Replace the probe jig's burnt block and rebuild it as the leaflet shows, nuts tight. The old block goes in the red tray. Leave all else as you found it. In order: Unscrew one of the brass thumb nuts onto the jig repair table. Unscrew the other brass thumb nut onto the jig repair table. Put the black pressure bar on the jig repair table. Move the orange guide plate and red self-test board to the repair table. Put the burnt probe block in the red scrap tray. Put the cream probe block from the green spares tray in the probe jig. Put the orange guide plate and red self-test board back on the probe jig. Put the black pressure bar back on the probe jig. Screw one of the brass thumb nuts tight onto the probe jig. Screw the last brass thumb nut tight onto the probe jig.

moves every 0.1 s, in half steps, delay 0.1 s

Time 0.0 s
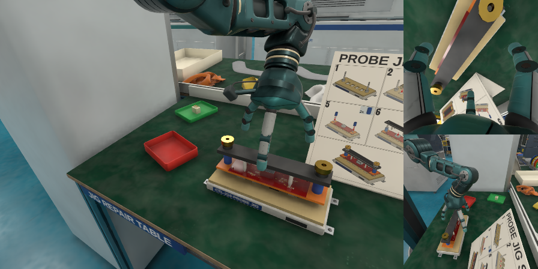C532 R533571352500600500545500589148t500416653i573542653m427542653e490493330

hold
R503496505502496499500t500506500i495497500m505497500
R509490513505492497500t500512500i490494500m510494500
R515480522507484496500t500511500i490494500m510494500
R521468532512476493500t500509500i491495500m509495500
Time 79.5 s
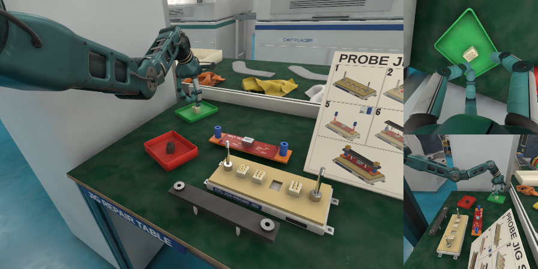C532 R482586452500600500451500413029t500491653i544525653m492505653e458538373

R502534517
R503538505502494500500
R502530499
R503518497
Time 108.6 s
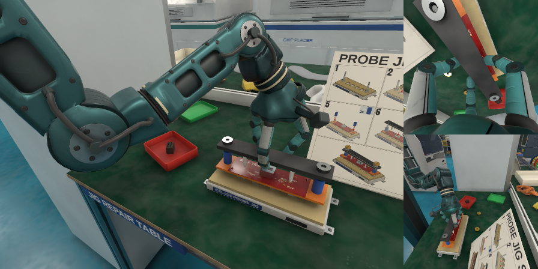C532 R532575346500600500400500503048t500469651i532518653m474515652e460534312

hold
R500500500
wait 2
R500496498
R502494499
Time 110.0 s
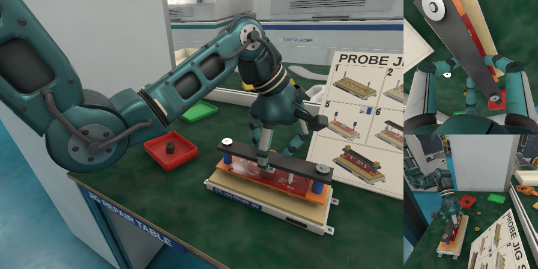C532 R531576346500600500400500503048t500470651i532518653m474515651e460534312

hold
R504496499
R505496497499500498500
hold
R500498500
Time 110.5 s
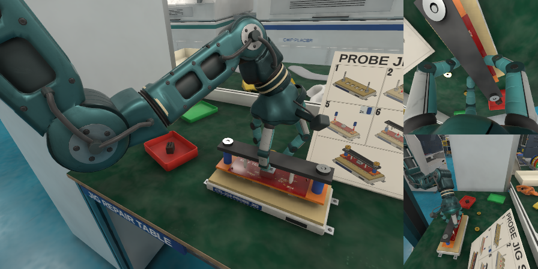C532 R532576346500600500400500503048t500470651i532518653m474515651e460534312

R500498500
R498498501
hold
R495498503
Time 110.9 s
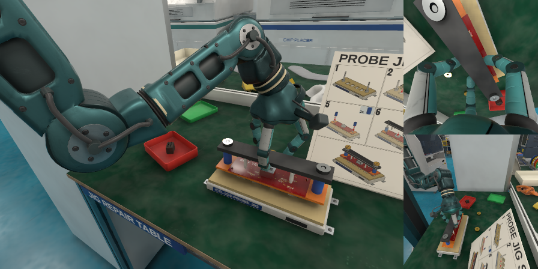C532 R532575346501600500400501503048t500470651i532518653m474515651e460534312

hold
hold
R500500500
R500500498
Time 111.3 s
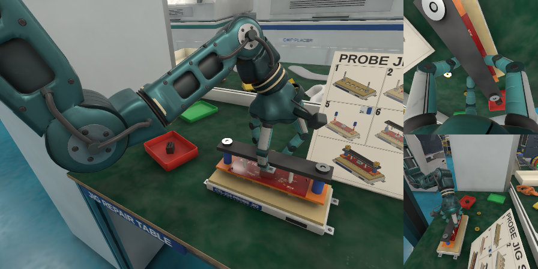C532 R531575346501600499400501503048t500470651i532518653m475515651e460534312

hold
R500500498
hold
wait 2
R500504500
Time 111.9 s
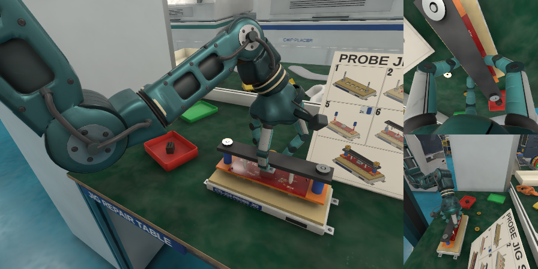C532 R531576346501600500400501503048t500470651i532518653m475515651e460534312

R500508500
R500508500
R500506502
R500504502
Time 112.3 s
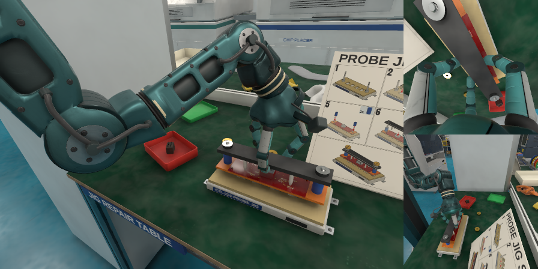C532 R532577346501600500400501503048t500470651i532518653m475515651e459534312

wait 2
R500500500t500502499i488493496m505497498
Rt500497500i495497498m499501500
Rt500490501i502501500m491505501
Rt500489501i504502500m489506501
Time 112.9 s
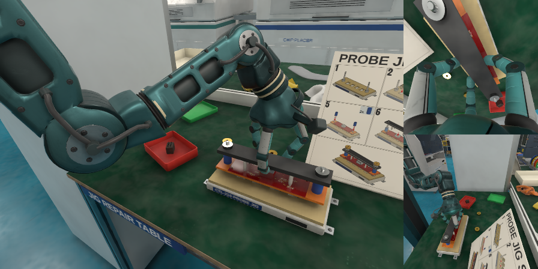C532 R532578346501600499400501503049t500469651i532519653m474515651e459534312

Rt500490501i505503500m489506501
Rt500496500m494503500
Ri502501500m498501500
hold
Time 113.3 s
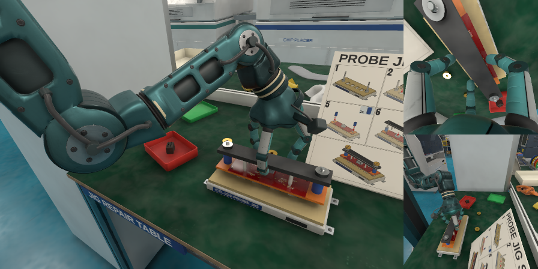C532 R532578346501600500400501503068t500457652i537521652m463521652e459534312

R498494500
R498480500
R501460502
R504438507i499500500
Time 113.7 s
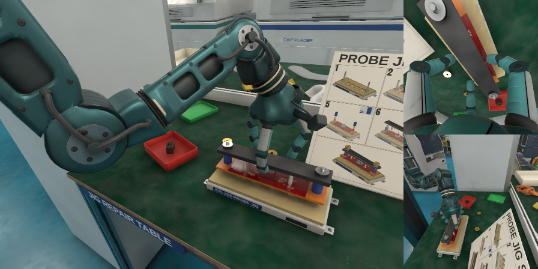C532 R531575346501600500400501504069t500458652i537521652m463521652e460534312

R510436527500496500500
R519456556500492502500
R527488579500490502500
R529518586500490500500
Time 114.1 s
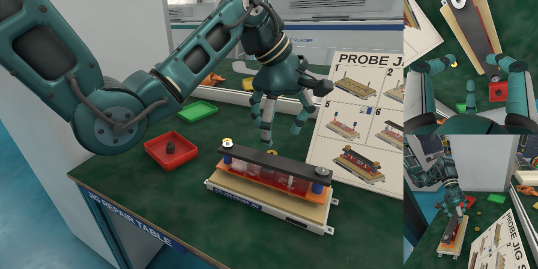C532 R534564354501600500400501500069t500458652i537521652m463521652e466532317

R529542582500490500500
R524558574502490500500
R518570558
R512576540502496499500
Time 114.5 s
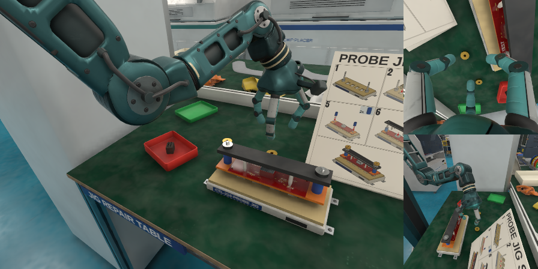C532 R540574371500600499400500493068t500458652i537521652m463521652e472527327

R509570523
R503554511
R501532502
R500514500
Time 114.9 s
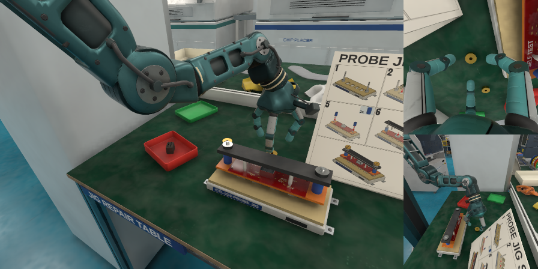C532 R541587376500600500400500491068t500458652i537521652m463521652e475524330

hold
R500500500500498500500
hold
hold
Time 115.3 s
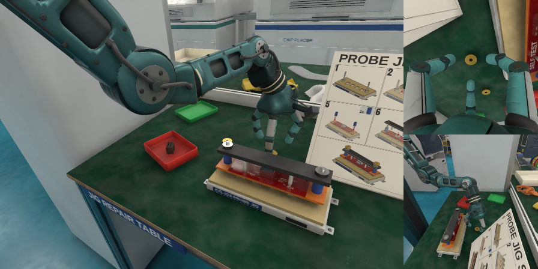C532 R541588376500600500400500491068t500458652i537521652m463521652e474524330

R500512498t500505500i495497500m505497500
R499524498t500511500i490494500m510494500
R499536498500502500500t500511500m510494500
R500540500t500503500i495497499m504497499
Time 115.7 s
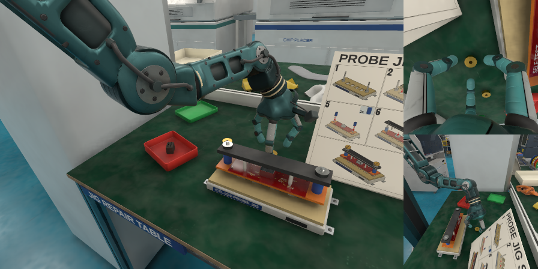C532 R541591375500600500400500491054t500465652i531518653m469518652e475524330

R500534500t500501500i499499500m501499500
R500524500t500501500i498499500m501499500
R500512500t500505499i494497499m506497499
Rt500500501i499500500m501500500
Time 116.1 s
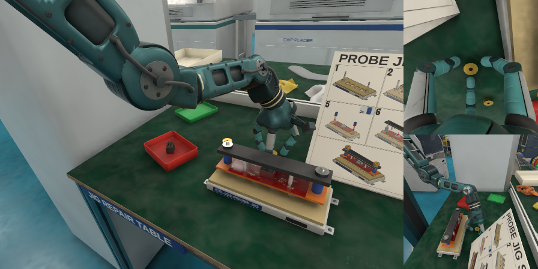C532 R541598375500600500400500491047t500468652i527516652m472516652e476523331

Rt500503500i496497499m504498499
Rt500500501i502501501m499501501
Rt500503500i499499501m501499501
Rt500507500i495497501m505497501
Rt500512500i490494500m510494500
Rt500503499i496498498m504498498
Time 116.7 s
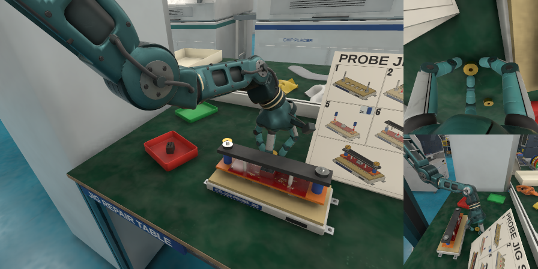C532 R541598375500600500400500491038t500473653i523514653m476514653e476523331

Rt500507497i490494496m510495496
Rt500509496i488493494m511494495
Ri490494496m510494496
hold
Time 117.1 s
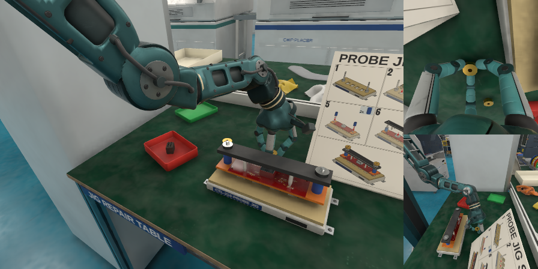C532 R541598375500600500400500491024t500479652i517510652m482510651e476523331

R500498500
R500486500
R500468500
R500444500
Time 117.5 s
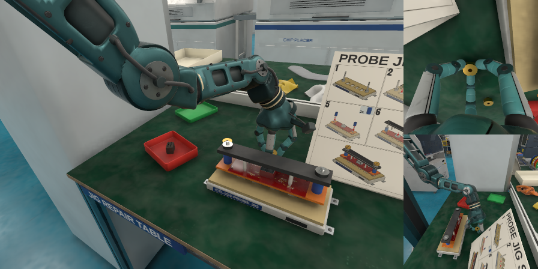C532 R541597375500600500400500491024t500480652i517510652m482510652e476524331

R500424498i490494495m510494495
R502408492t500510495i488493494m512493494
R503404480t500511495i487492493m513492493
R510418455t500512495i486491493m514491493
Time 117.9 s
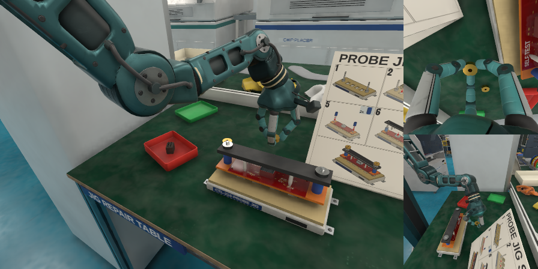C532 R541582375501600500400501491024t500480652i517510652m482510651e474525329

R514440429t500511495i487491493m514491493
R519466410m514491493
R521488402
R522498398
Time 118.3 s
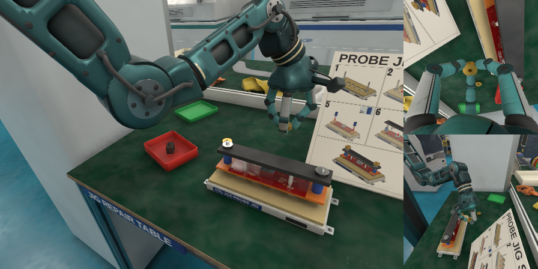C532 R544568361501600500400501491023t500480652i517510652m482510651e474527323

R522500400
R520500406500502500500i487491493m513491493
R516500415
R513500435i487491493m513491493
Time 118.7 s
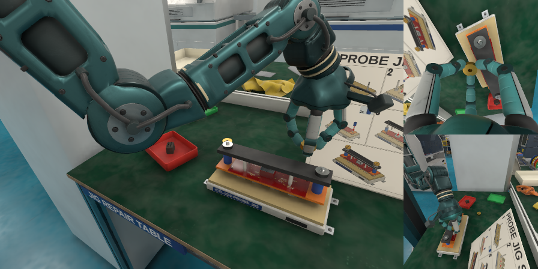C532 R549568340500600500400500492023t500480652i517510652m482510651e473530314

R509500457i487491493m513491493
R505500481i487491493m513491493
Ri487491493m513491493
R500500500i487491493m513491493
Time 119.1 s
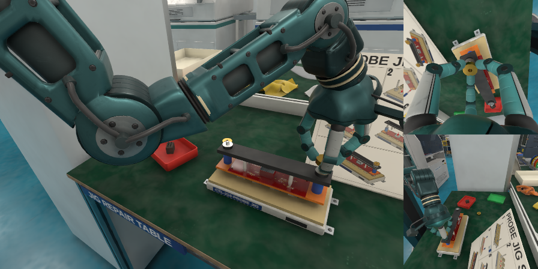C532 R551568330500600501400500492023t500480652i517510652m482510651e473530310

Ri487491493m513491493
Ri487491493m513490493
R500504500i487491493m513490493
R500508500i487491493m513490493
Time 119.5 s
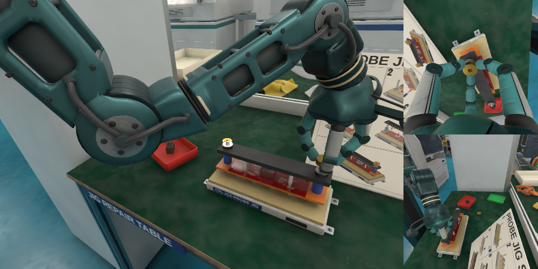C532 R551568330500600500400500492023t500480652i517510652m482510651e473530310

R500512500i487491493m513490493
R500510500i488491493m513490493
R500506500i488491493m513490493
Ri488491493m512490493
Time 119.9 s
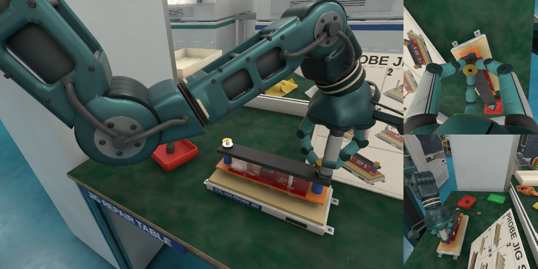C532 R551570330500600500400500492023t500480652i517510652m482510651e473531310

Ri487491493m512490493
R500502500t500512495i488491493m512490493
R500502500500506500500i488491493m512490493
R500502500500538502500i488491493m512490493
R500502500500574502500i488491493m512490493
